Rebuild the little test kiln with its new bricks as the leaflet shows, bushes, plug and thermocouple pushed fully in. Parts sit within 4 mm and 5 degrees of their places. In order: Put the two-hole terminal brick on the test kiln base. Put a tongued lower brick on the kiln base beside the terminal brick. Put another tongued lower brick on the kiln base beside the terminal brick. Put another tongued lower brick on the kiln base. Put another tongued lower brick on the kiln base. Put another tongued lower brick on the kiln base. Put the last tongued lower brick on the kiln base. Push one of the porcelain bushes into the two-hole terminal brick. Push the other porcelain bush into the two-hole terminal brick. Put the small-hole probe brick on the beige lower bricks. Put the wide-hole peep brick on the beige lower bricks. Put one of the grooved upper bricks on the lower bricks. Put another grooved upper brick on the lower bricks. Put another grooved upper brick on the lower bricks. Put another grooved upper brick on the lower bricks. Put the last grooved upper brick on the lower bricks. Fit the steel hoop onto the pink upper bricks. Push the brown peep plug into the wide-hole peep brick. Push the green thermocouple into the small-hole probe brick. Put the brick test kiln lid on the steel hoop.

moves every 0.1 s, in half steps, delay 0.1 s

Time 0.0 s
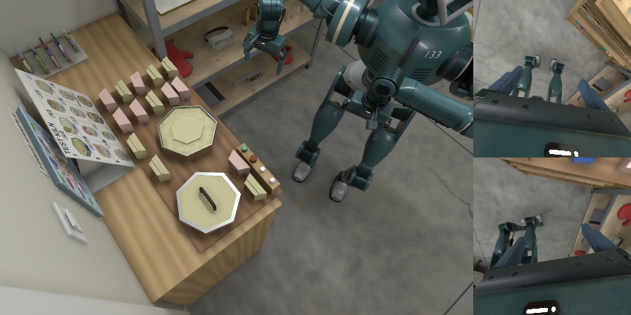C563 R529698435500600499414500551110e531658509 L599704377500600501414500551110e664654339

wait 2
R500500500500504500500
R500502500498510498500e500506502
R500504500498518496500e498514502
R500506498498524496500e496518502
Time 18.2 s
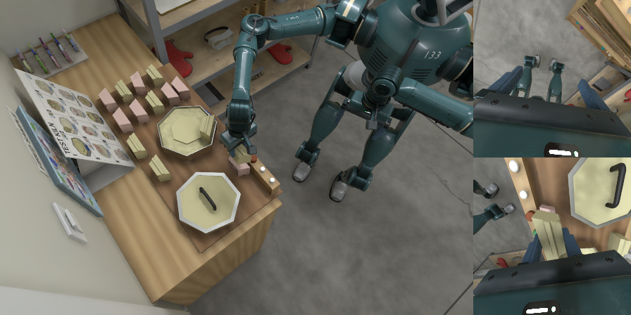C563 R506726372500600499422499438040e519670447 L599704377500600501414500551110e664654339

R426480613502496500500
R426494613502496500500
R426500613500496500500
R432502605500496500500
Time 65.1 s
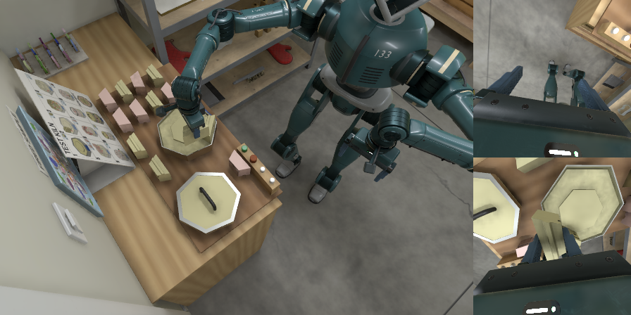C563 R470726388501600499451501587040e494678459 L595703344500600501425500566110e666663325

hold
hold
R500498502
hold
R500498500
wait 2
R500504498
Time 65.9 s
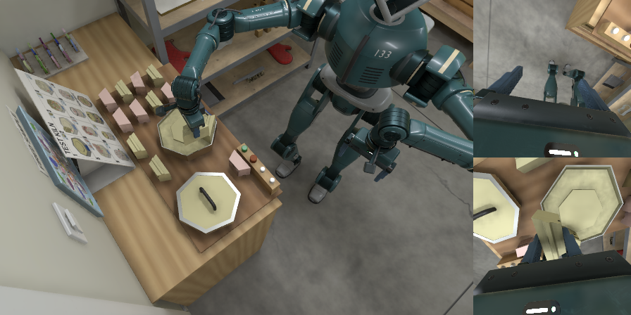C563 R470726388501600499451501587040e493678459 L595703344500600501425500566110e666663325

R500510498502500502500
R500524498
R500534500
R500548502
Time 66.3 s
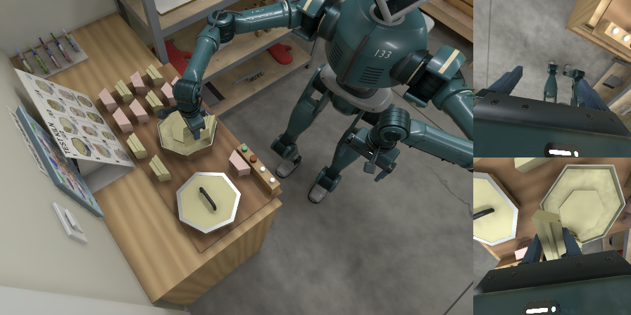C563 R470729387500600500451500587040e494679459 L595703344500600501425500566110e666663325

R498554502
R498546502
R498536504
R498524504
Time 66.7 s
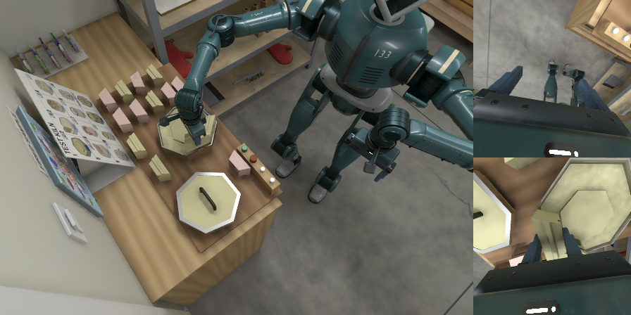C563 R470739388500600500451500587040e494683459 L595703344500600501425500566110e666663325

R498520502
R500516500
R500514500
hold
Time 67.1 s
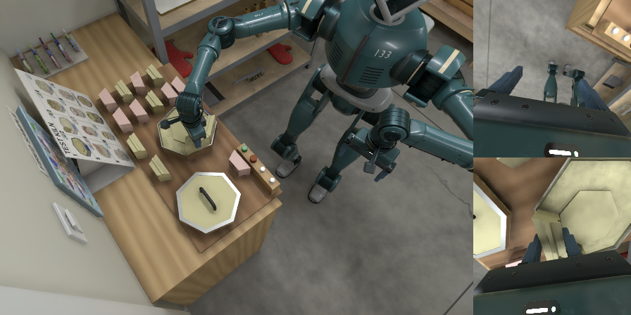C563 R470744388500600500451500587040e494685459 L595703344500600501425500566110e666663325

hold
hold
hold
R500502500500500500511
hold
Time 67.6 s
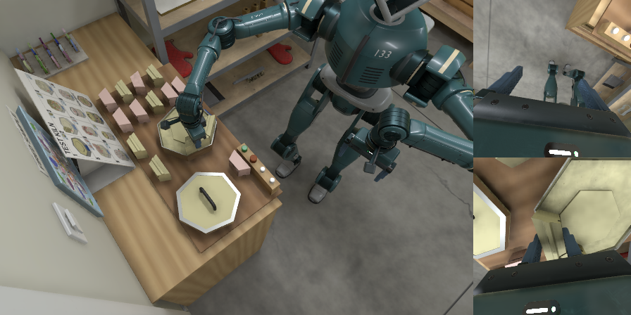C563 R470744388500600500451500587040e494686459 L595703344500600501425500566110e666663325

hold
hold
R500494500
R500482500
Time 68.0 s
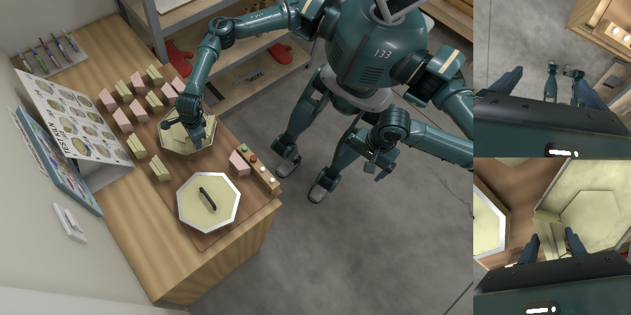C563 R470744388500600500451500587051e494686459 L595703344500600501425500566110e666663325

R500466500
R500448500
R500446500
R500458502
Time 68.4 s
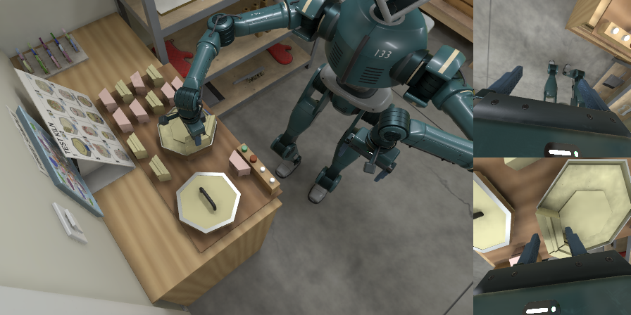C563 R470736388500600499451500587051e494683459 L595703344500600501425500566110e666663325

R500476500
R500490500
hold
hold
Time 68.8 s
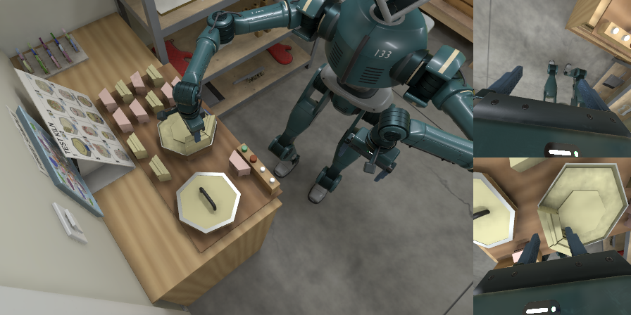C563 R470732388500600500451500587051e494680460 L595703344500600501425500566110e666663325

hold
B503498504
B512492513
B524484527
B536477539
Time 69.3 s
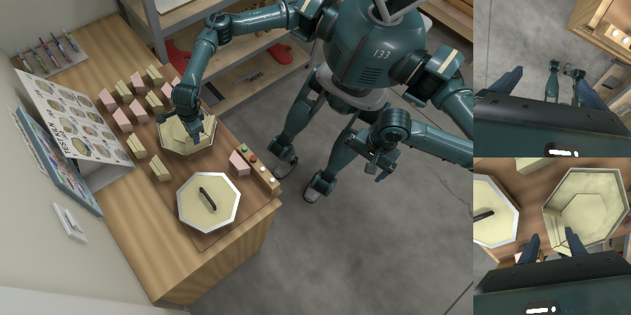C563 R467731381500600499448500585051e488680453 L594703342500600500423500563110e665663326

B543473546
B545471548
B541473545
B533479537
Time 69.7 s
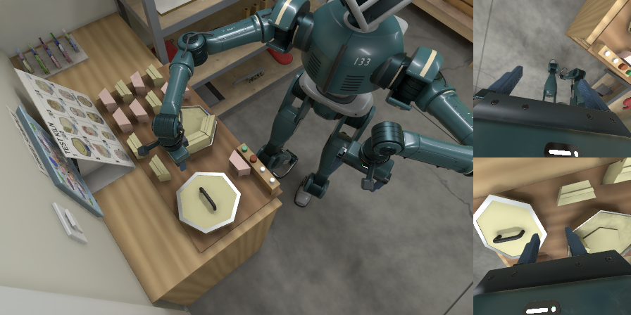C563 R457732357500600500438500578051e472680435 L588703334500600501416500554110e662663326

B522486525
B509494511
hold
hold
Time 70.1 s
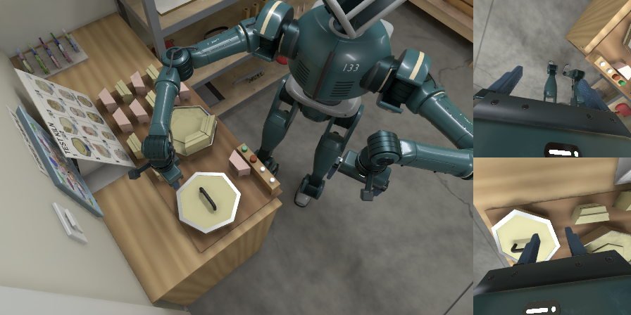C563 R454732345500600500433500574051e462680419 L586703329500600501412500548110e660663326

hold
hold
hold
hold
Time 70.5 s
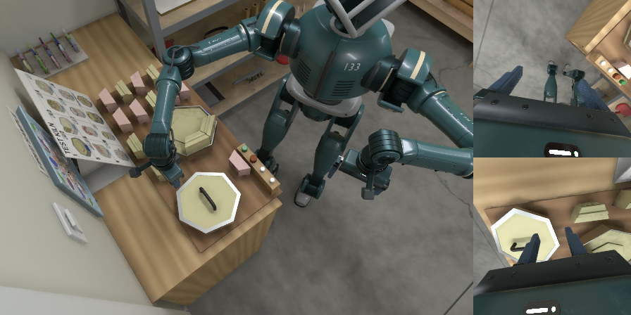C563 R454732345500600500433500575051e462680420 L586703330500600501413500548110e660663327

R492498508500508500506
R482496518500518500500
R472496528500526500500
R467496535500530500500
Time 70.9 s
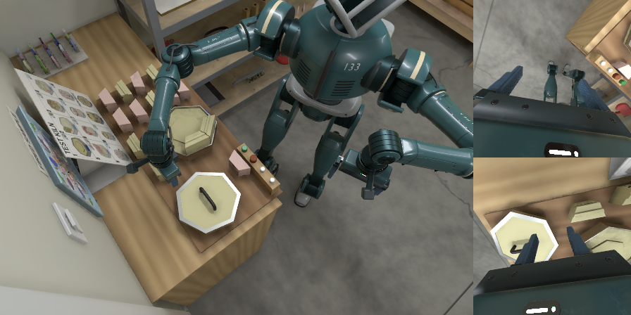C563 R452731348500600500440500580057e461680422 L586703330500600501413500548110e660663327

R463498539500542500500
R459498545500554500500
R445500559500570500500
R429502573500582500500
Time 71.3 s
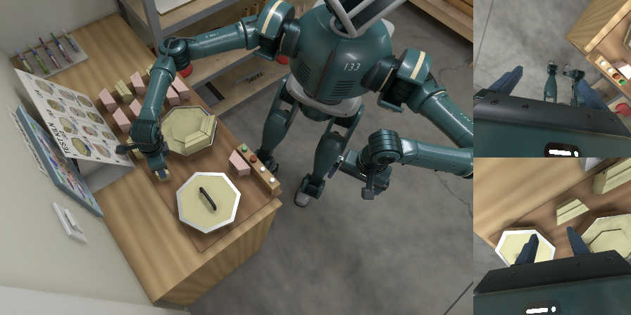C563 R444730357500600500471500596057e458680429 L586703330500600501413500548110e660663327

R427512577500584500500
R431524573500582500500
R429542575500584500500
R425554577500586500500
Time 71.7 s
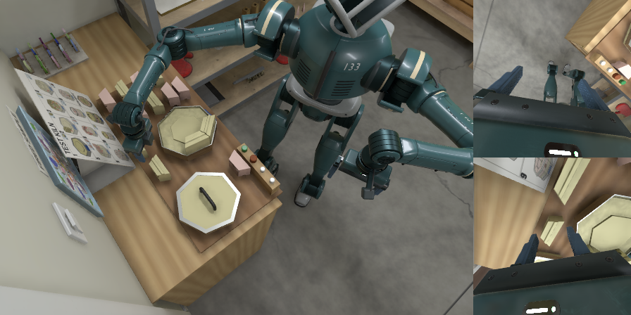C563 R427736375500600500539500592057e455682445 L586703330500600501412500548110e660663327

R431552573500578500500
R443542561500566500500
R459530543500546502500
R476518524500528502500
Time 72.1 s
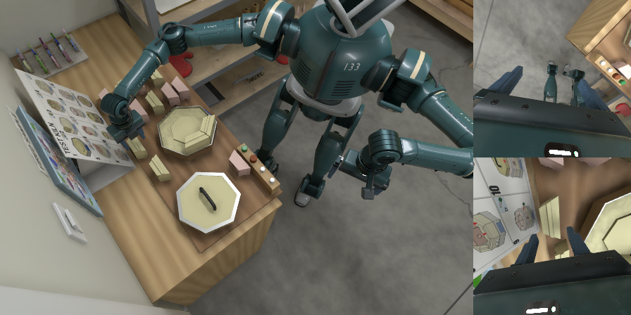C563 R415744387501600500576500565057e455684450 L586703330500600501413500548110e660663327

R490508512500514500500
hold
hold
R500500498
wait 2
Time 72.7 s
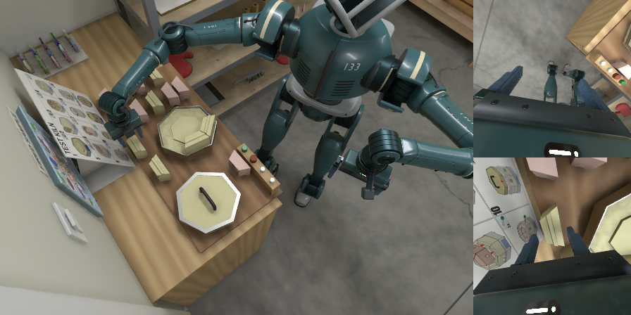C563 R413746390500600499582500558057e455685452 L586703330500600501412500548110e660663327

hold
R500500500
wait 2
R502502502
hold
R500500500
hold
R500502500
R500512500
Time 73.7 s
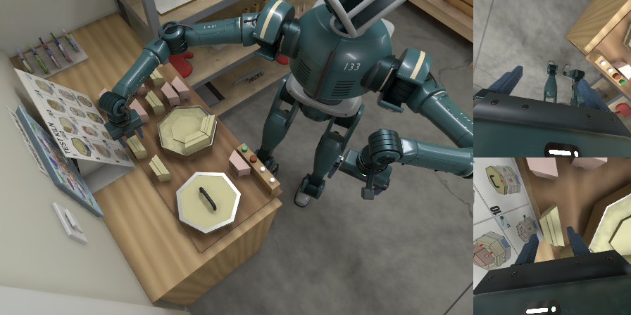C563 R413746390500600499581500558057e455685452 L586703330500600501413500548110e660663327

R500522502
R500534502
R500538500
R500536500
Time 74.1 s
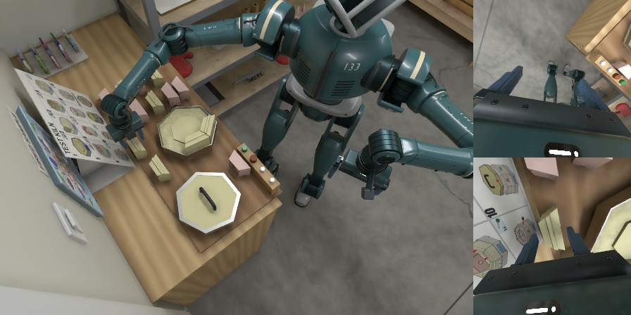C563 R413750390500600500581500558057e455686452 L586703330500600501413500548110e660663327

R500530500498500502500
R500516500
hold
R500500500
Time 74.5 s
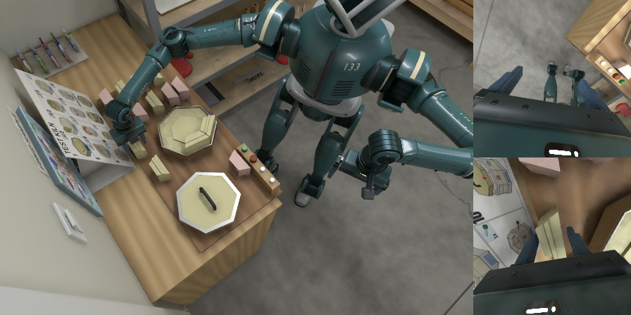C563 R413757390500600499581501558057e455689451 L586703330500600501413500548110e660663327

R500500500500500500473
hold
hold
hold
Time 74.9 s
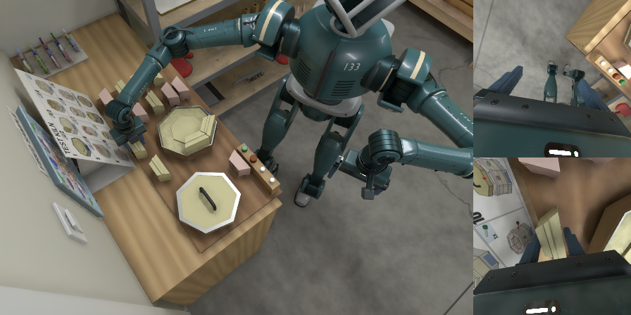C563 R413757390500600499581501558041e455689451 L586703330500600501413500548110e660663327

hold
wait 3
R502486500
R508468504
R522438512500498500500
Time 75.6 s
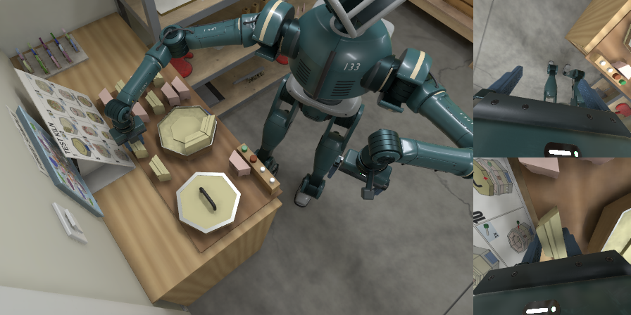C563 R413755390500600499581501558040e455688452 L586703330500600501412500548110e660663327

R538414519
R548396525500498498500
R556392529500496498500
R565400531
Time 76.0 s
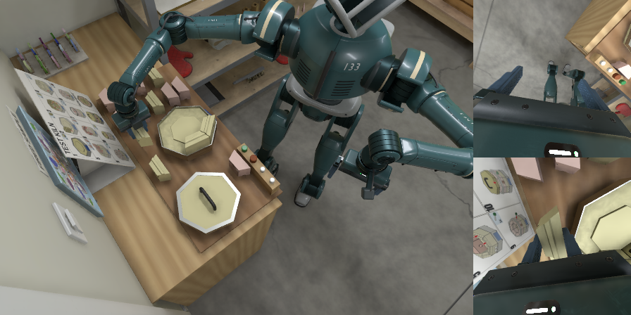C563 R422736394500600499580501559040e455683461 L586703330500600501412500548110e660663327

R573420535502496498500
R589450545502496498500
R605476552502494498500
R617494558502494498500
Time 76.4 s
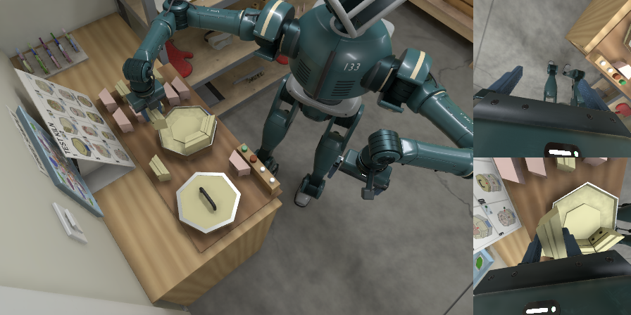C563 R438722402499600499578501562040e457678473 L586703330500600501412500548110e660663327

R619498558500494498500
R617500558500494498500
R611502556502494496500
R591506545502496496500
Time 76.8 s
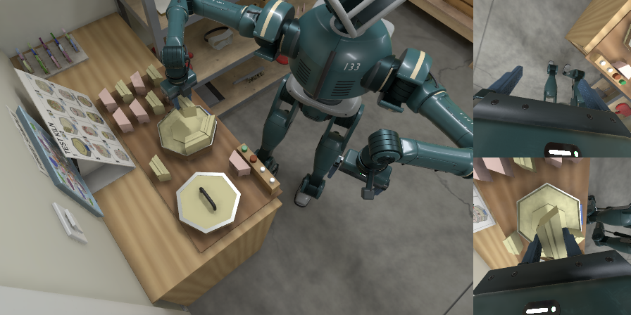C563 R463722414499600499575501566040e462675488 L586703330500600501413500548110e660663327

R569508533
R542516519500498498500
R520522510e504504510
R506516504e500506504
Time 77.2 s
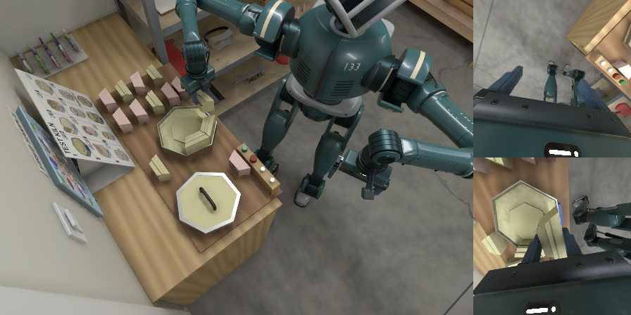C563 R475725420500600500574500567040e466674494 L586703330500600501413500548110e660663327

hold
hold
hold
hold
R500504500
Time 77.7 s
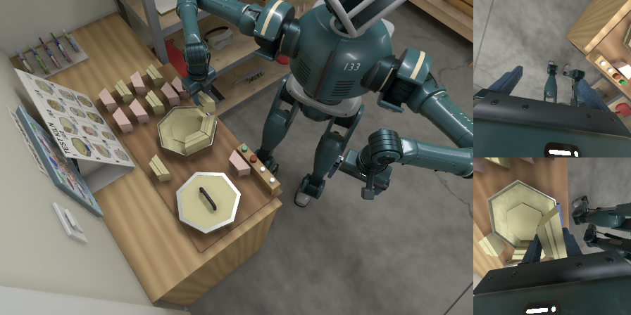C563 R476726420500600500574500567040e466675495 L586703330500600501413500548110e660663327

R498510498
R498522498
R498534500
R500546500
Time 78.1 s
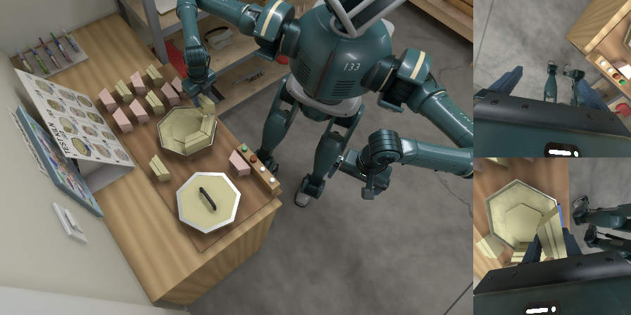C563 R475730420500600500574500567040e466675495 L586703330500600501413500548110e660663327

R500552500
R498546498
R496536496
R496526496
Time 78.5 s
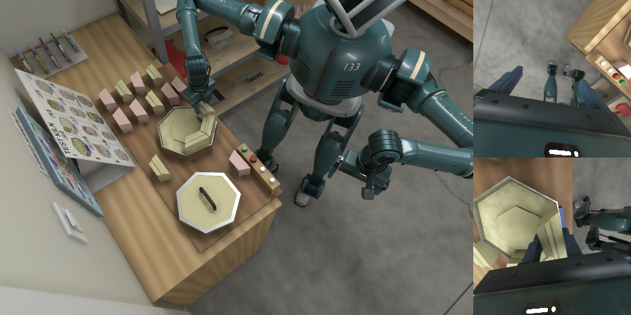C563 R475741420500600500574500567040e466675493 L586703330500600501413500548110e660663327

R498518498
R500516500
R502514500
hold
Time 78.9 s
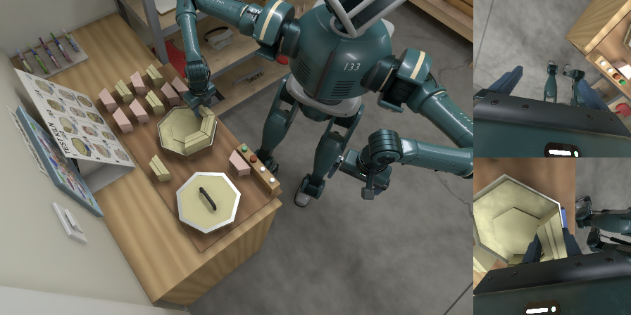C563 R474744419500600500574500567040e465675493 L586703330500600501412500548110e660663327

hold
hold
R500502500500500500511
hold
hold
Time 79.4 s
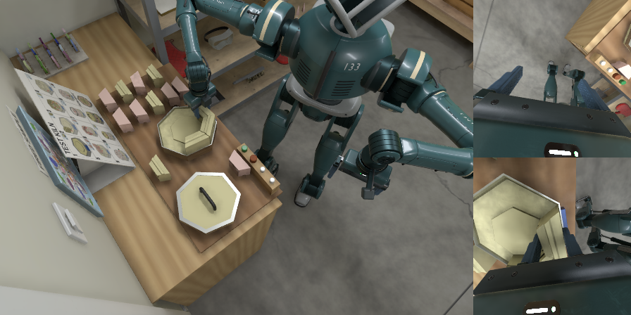C563 R475745419500600500574500567045e465675493 L586703330500600501413500548110e660663327

hold
R500496500
R500482500
R498466500500500500506
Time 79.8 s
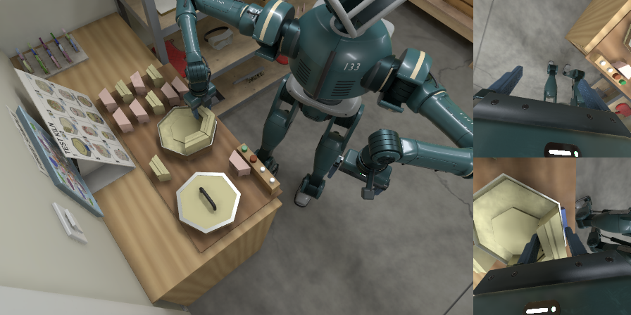C563 R475744419500600500574500567051e465675493 L586703330500600501412500548110e660663327

R496456502
R488454506
R460462517500502500500
R426474529500504500500
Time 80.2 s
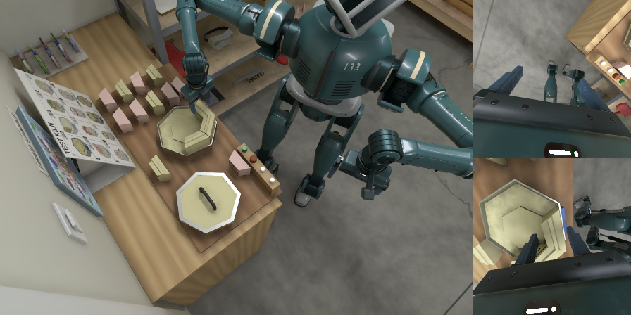C563 R473735420500600500574500567057e466674495 L586703330500600501412500548110e660663327

R397488542500506500500e525496538
R379502550500508500500e523500532
R375522550500508500500e512502518
R379542548500506502500
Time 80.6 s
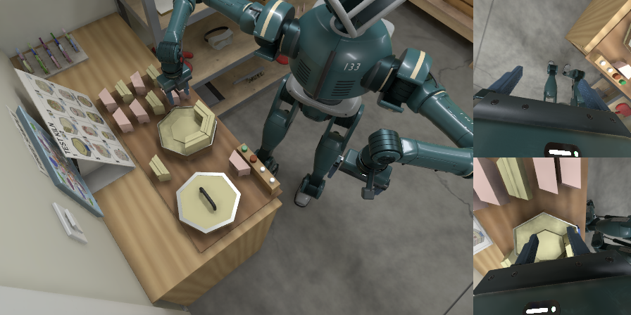C563 R450733430501600499577500563057e471673501 L586703330500600501413500548110e660663327

R387554544500506502500
R399556542500506502500
R424544531
R452528519
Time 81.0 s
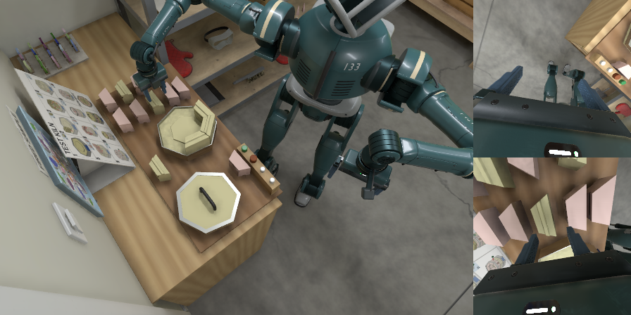C563 R428744439501600499580500560057e470674500 L586703330500600501413500548110e660663327

R480514506
R494506500
hold
R500500500
